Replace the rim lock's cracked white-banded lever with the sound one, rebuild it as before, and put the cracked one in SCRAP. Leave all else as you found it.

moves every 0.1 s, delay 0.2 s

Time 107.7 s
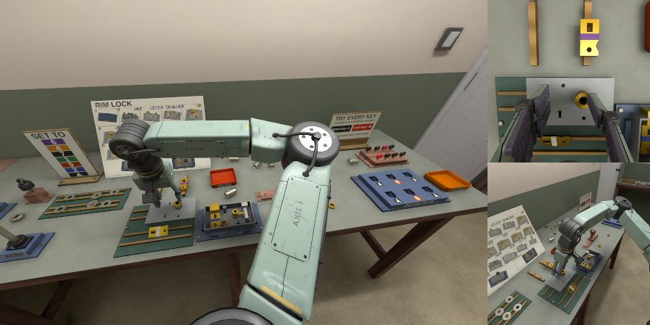C538 R438606336496597524599500515058e531550322

R496504474505500501500
R498504488
R499502496500500500500
R500500500
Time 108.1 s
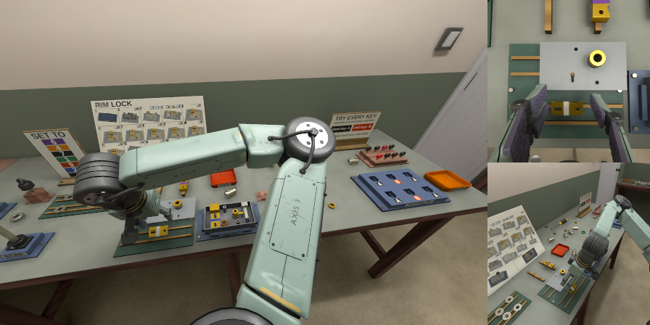C538 R436607322494593535599501515060e527546322

hold
hold
hold
R500505496494500499500
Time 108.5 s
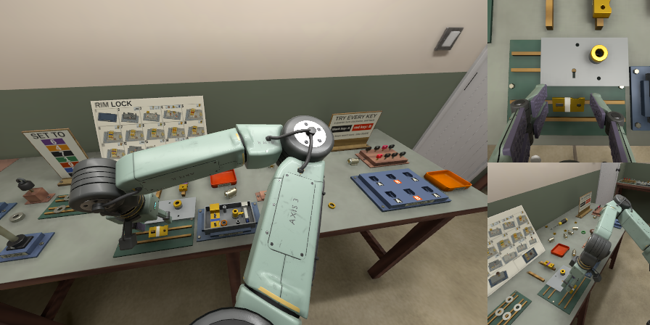C538 R436607321494593535599501515060e527546322

R500509492489500498500
R500512493491499499500
R501512497496500500500
R501510499499500500500
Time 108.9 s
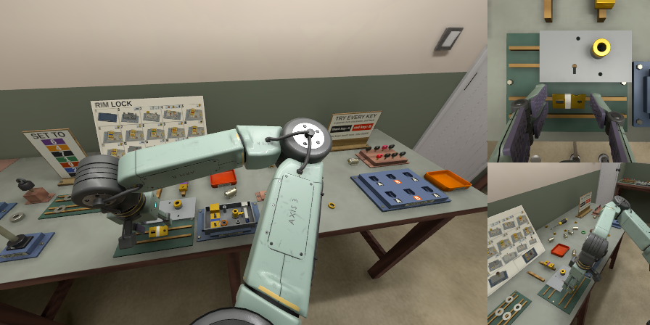C538 R436610319495596526599501515060e527550323

R500507500
hold
hold
hold
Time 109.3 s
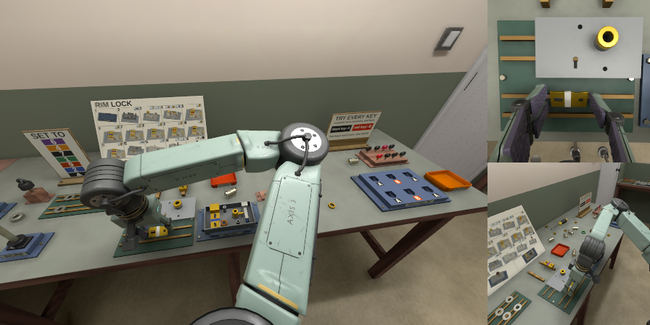C538 R436613319495597524599501515060e527551324

R500500500500500500480
hold
hold
hold
hold
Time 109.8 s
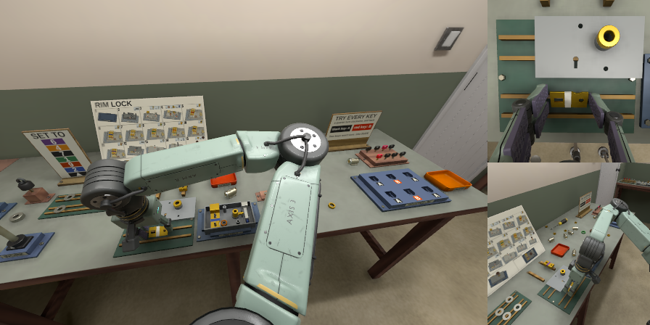C538 R436614319495597524599501515055e527551324

hold
hold
hold
hold
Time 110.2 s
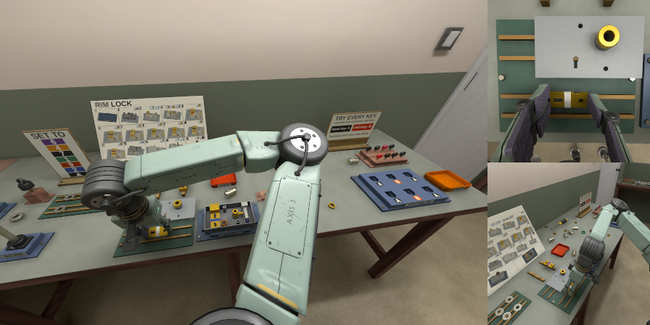C538 R436614319495597524599501515052e527551324

hold
R500491500500501500500
R498484499498506501500
R493487497494521504500
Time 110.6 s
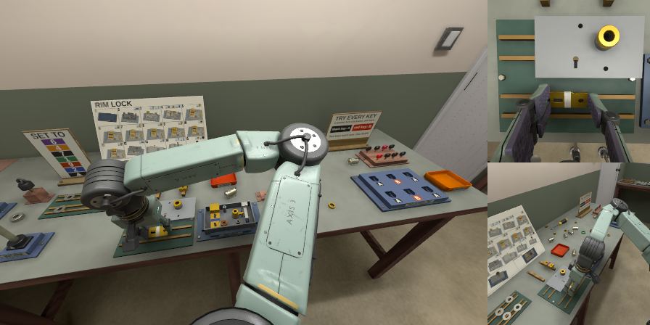C538 R436614319495597524599501515052e527551323

R487496495489536507500
R483500493486547510500
R483500492485550511500
R482500492485551511500
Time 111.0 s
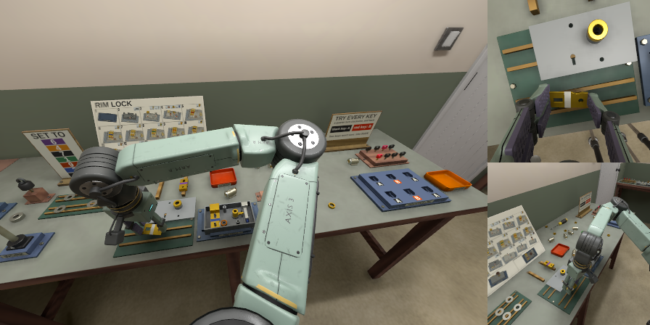C538 R433609318496598517599507486052e525549324

R482500493485552511500
R482500493485551510500
R484501494487546510500
R488506496491533507500
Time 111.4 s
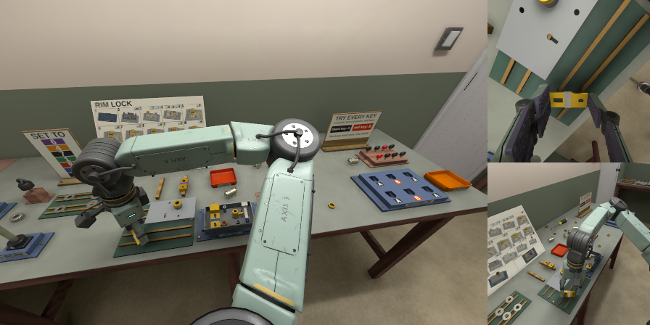C538 R425609314485599500554508416052e524549324

R494512498495518504500
R498511499498506502500
R500508499
R500504500500500500500
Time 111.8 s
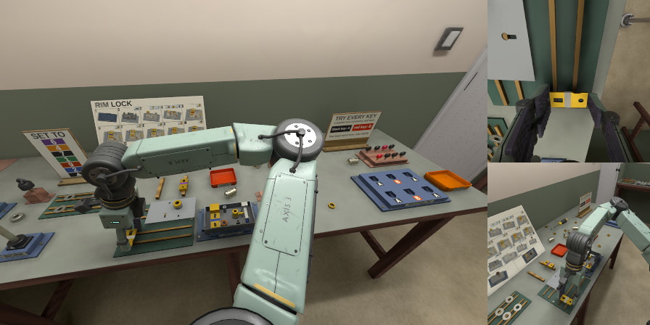C538 R421612313477597497516501401052e525549324

hold
hold
R500501500500500500510
R500501500500500500508
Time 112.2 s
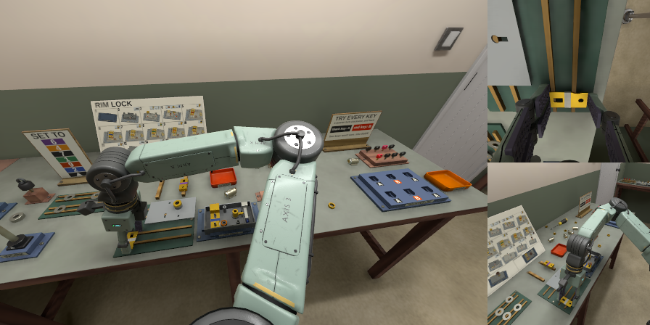C538 R421614313476597497515500401052e525550324

hold
hold
R500495500500498500500
R500486500500496500500
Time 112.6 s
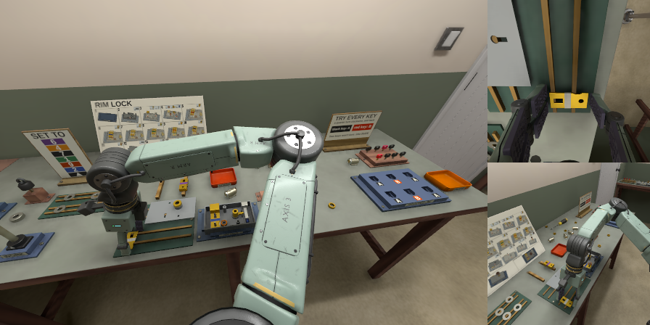C538 R421614313476597497515500401060e525550324

R499484500502486498497
R498491500504470496500
R497499500506458495497
R496501500507453495500
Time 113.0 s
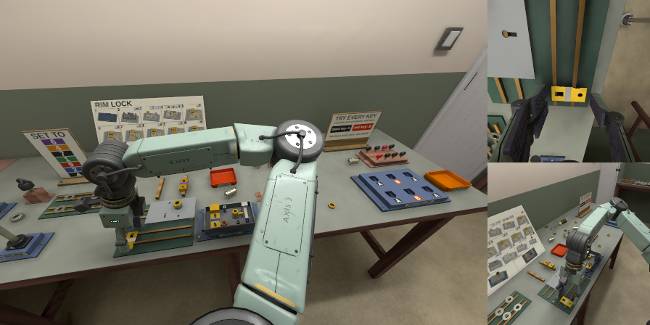C538 R420610313477597496524501403057e524550324

R496500500507452495497
R496500501507452495500
R497500501506453495500
R497500501506453495500
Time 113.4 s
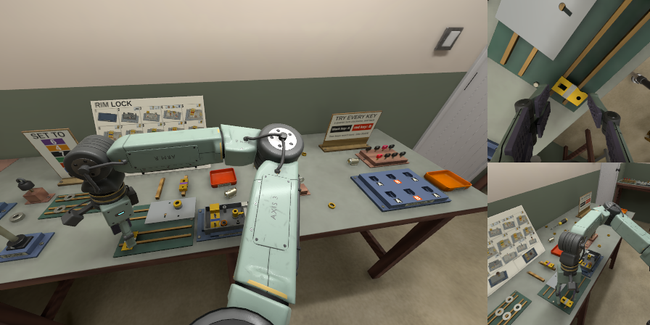C538 R419609313490599493583505444051e514555329

R497500500506460496496
R497500500505469497500
R498500500503482498500
R499500500501492499500
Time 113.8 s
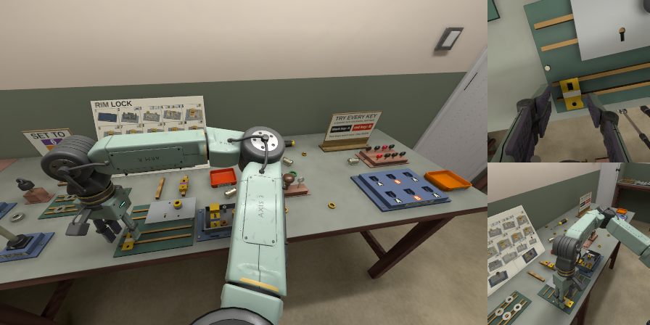C538 R418609313498600498600502498048e508556331

hold
hold
R500506502
R499512503
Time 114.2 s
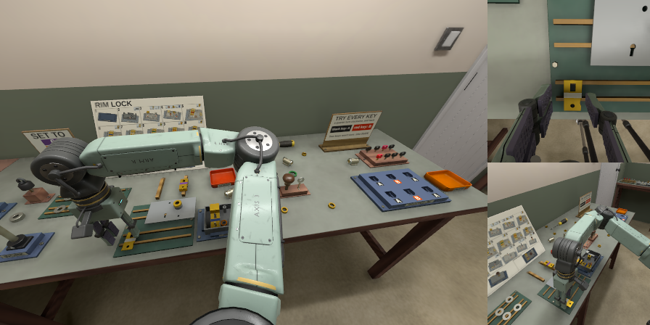C538 R417609313500600500599500515047e505557331

R498513502
R497510501500500500496
R495505499
R494502499
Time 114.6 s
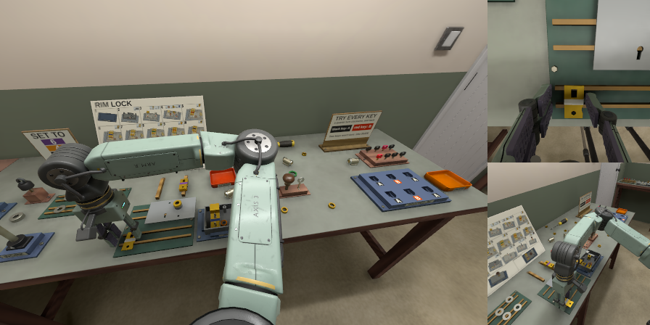C538 R417614314500600500599500515047e505559332

R496500499
R498500500
hold
R500500500500500500490
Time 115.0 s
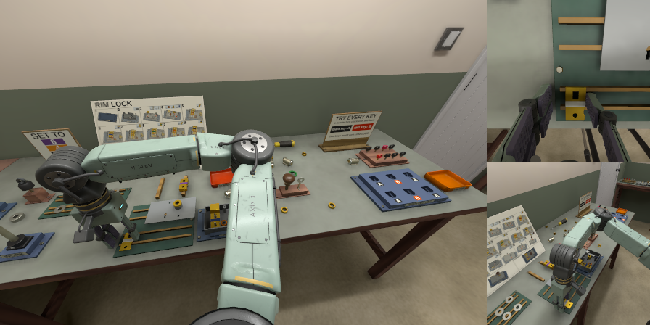C538 R415614314500600500599500515046e503559332

hold
R500499500
hold
hold
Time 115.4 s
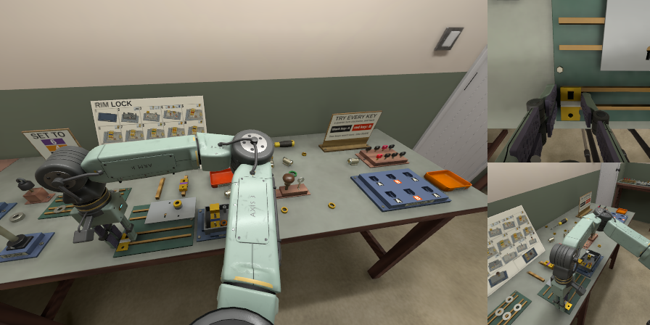C538 R415614314500600500599500515034e503559332

hold
R500500500500500500481
hold
hold
hold
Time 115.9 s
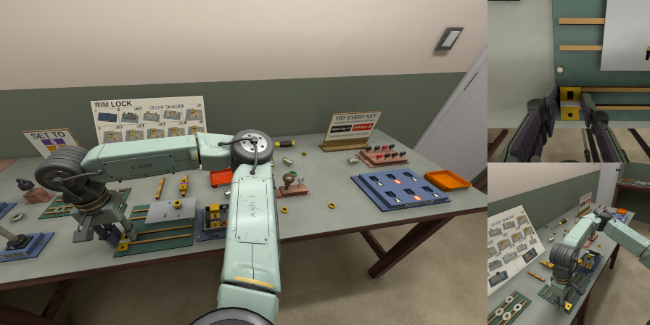C538 R415614314500600500599500515030e503559332

hold
hold
hold
hold
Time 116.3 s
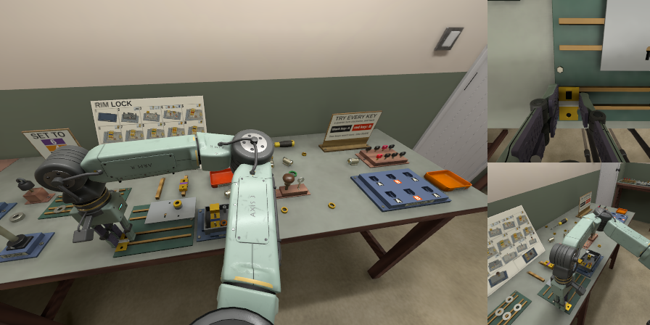C538 R415614314500600500599500515027e503559332

hold
hold
R500490500
R502481500
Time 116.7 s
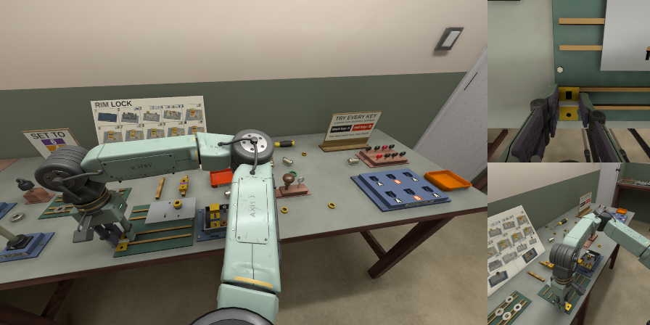C538 R415614314500600500599500515027e503559332

R511476503
R523478506
R537487509
R546496512
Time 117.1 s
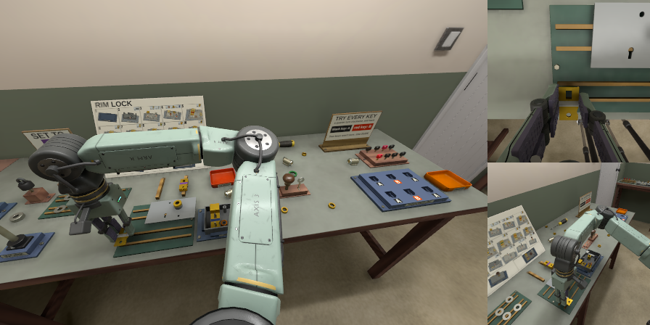C538 R418606315500600500599500515027e505556331

R550500513
R550500513
R552500514
R550500513e551499475
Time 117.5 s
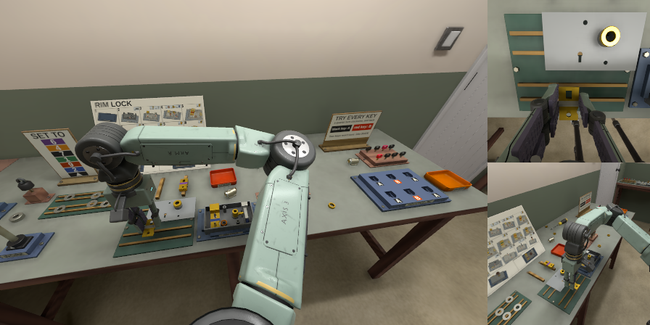C538 R437604319500600500599500515027e523557327

R550500513e548493470
R550500513e545499469
R551500513e543505468
R547501513e537495465
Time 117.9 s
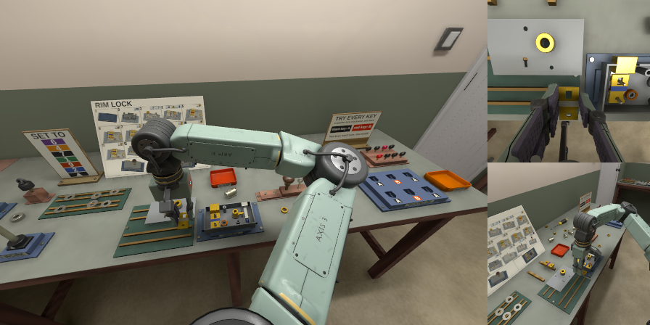C538 R461604326500600500599500515027e550559313

R533505509e527492472
R519509505
R508507502
hold
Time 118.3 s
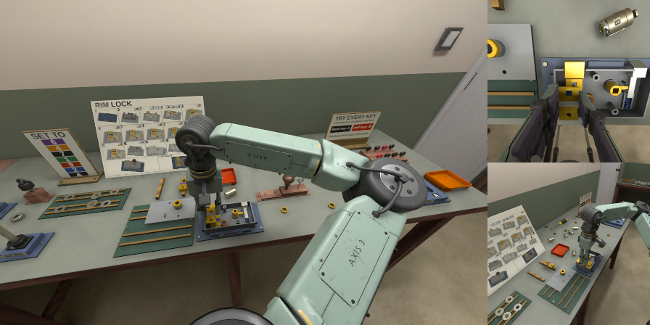C538 R476606329500600500599500515027e561558302

hold
hold
R500501501
R500503501
R500504501
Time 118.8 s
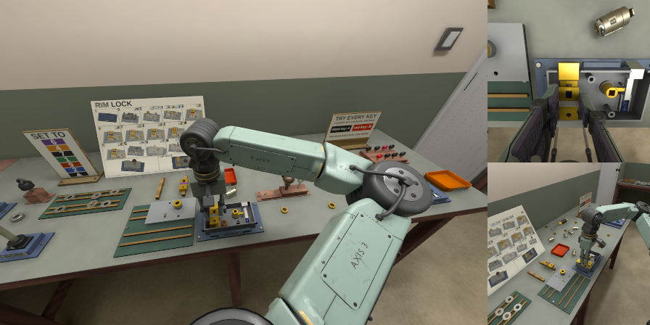C538 R477607329500600500599500515027e562558302

R500505500
R500505500
R500505500
R500505500
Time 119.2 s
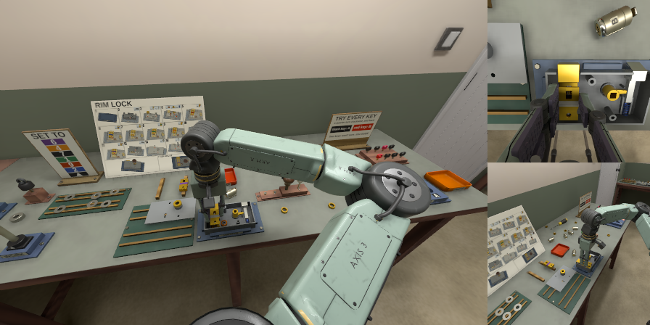C538 R477609330500600500599500515027e562559302

R500506500
R500506500
R500506500
R500505499
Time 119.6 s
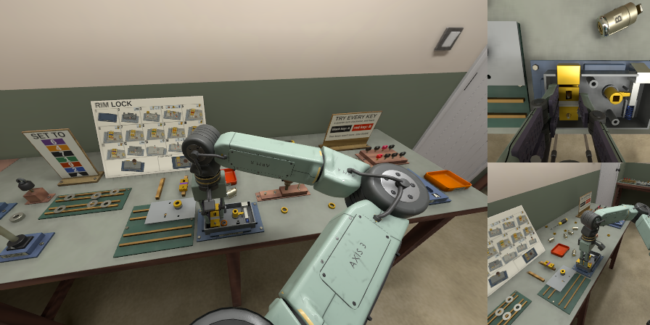C538 R477612330500600500599500515027e562561302

hold
hold
hold
R500501500500500500510
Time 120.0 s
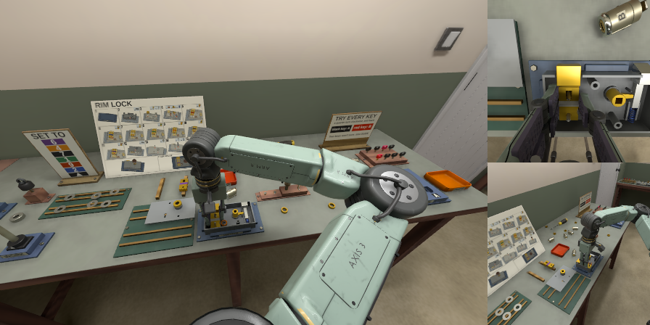C538 R477613329500600500599500515027e562561302

R500501500500500500504
hold
hold
R500498500
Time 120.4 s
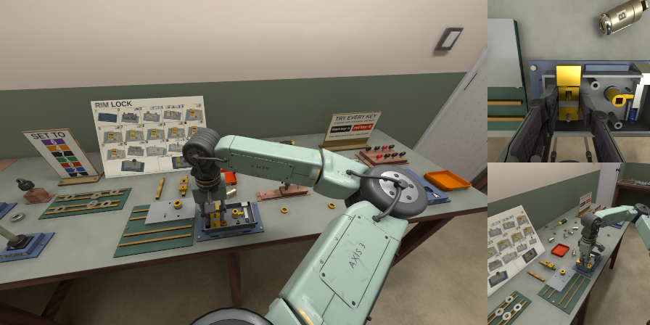C538 R477613329500600500599500515031e562561302

R500490500
R498481502
R492479509
R483482519
R474490528
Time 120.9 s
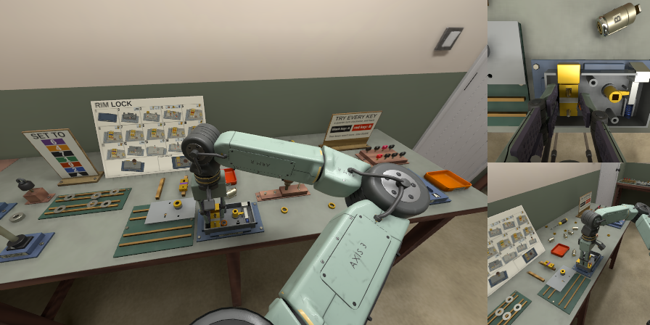C538 R477609330500600500599500515031e562560302

R469497534500500500503
R466500537
R466500538501500500503
R466500537
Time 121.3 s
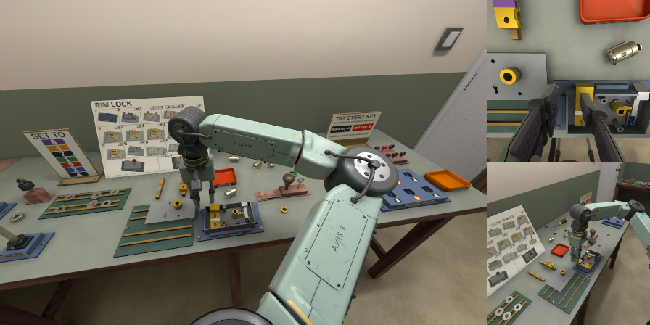C538 R465604343500600499599500515033e547556314

R466501537
R465501538
R468502535
R478507524501500501500
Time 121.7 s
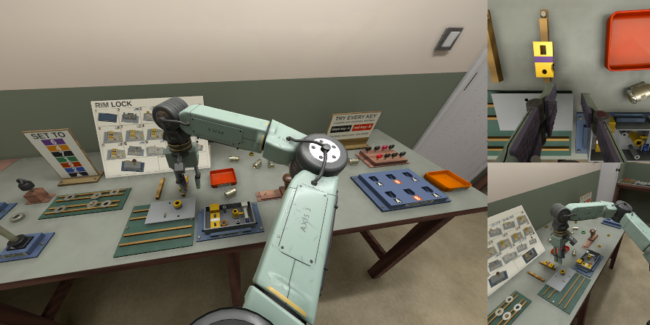C538 R453604356501600499599500515034e535556322

R489512513
R496509506
hold
R500501500
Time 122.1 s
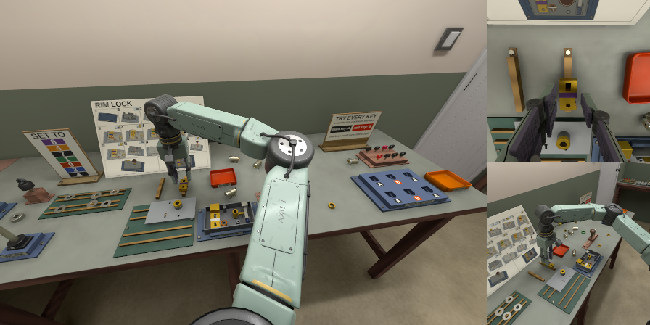C538 R443607367500600500599500515034e523558327

hold
hold
R500507500
R500514500
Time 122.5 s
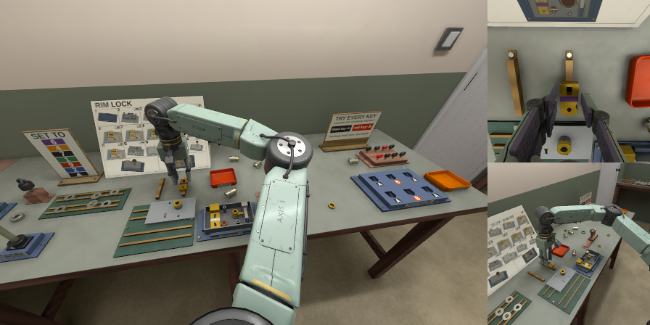C538 R443608367500600500599500515034e523558327

R501515500
R501510500
hold
R500501500
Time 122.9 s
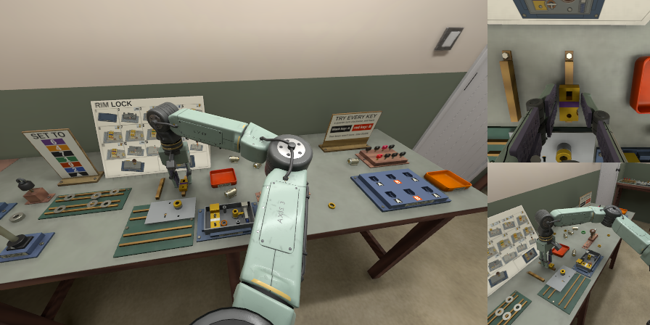C538 R443612367500600500599500515034e524561328

hold
hold
R500500500500500500481
hold
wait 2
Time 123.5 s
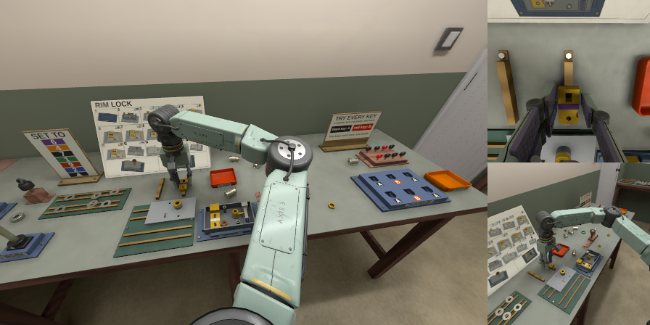C538 R443613367500600500599500515034e524561328

hold
hold
hold
hold
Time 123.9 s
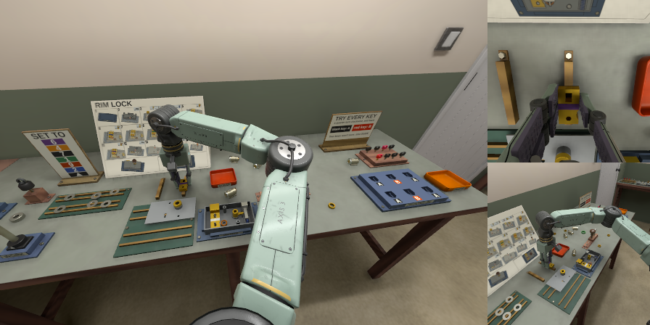C538 R443613367500600500599500515028e524561328

hold
hold
R500491500
R501482498
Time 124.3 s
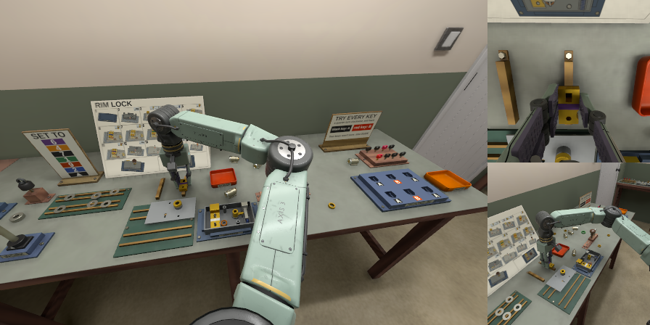C538 R443613367500600500599500515027e524561328

R509478490
R518481481
R526489472
R530496466
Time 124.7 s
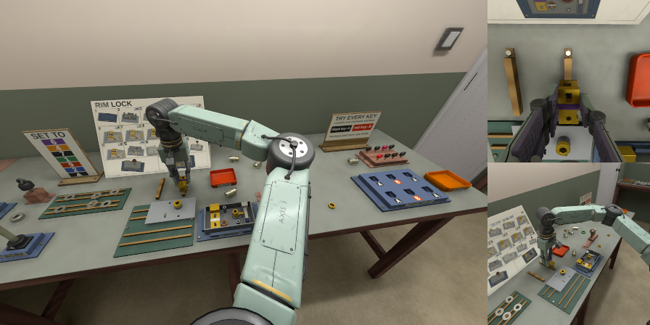C538 R444607366500600500599500515027e525558327

R533500463
R535500462
R534500462
R533500464
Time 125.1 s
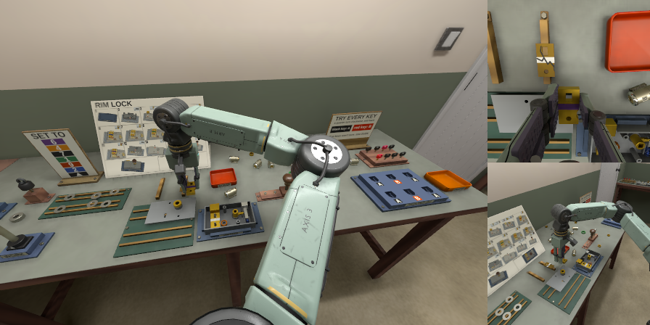C538 R456604352500600501599500515027e540556319

R533500463
R531500466
R523505475e523503478
R513509485e513503487
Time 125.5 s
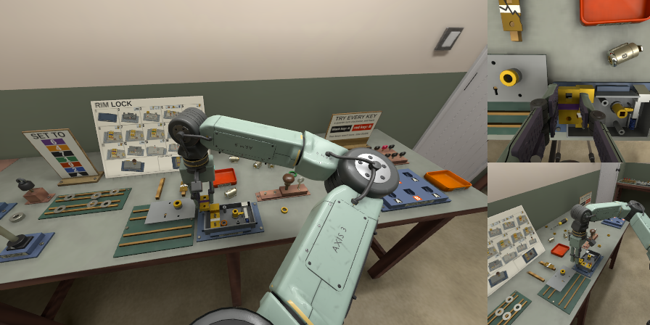C538 R472604335500600501599500515027e559558305

R505507494
hold
hold
hold
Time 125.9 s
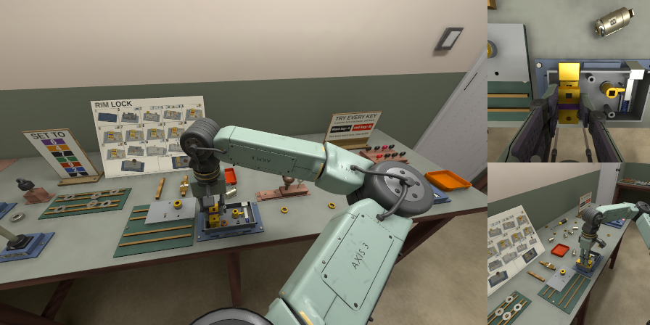C538 R477607329500600500599500515027e562558301

R500501500
R500503500
R500504500
R500505500
R500505500
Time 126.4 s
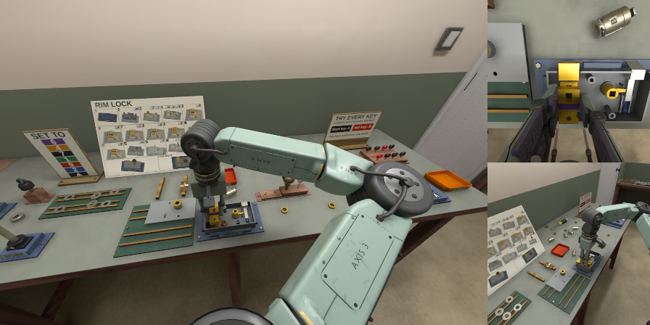C538 R477608329500600500599500515027e562559301

R500505500
R500504500
R500504500
R500504500
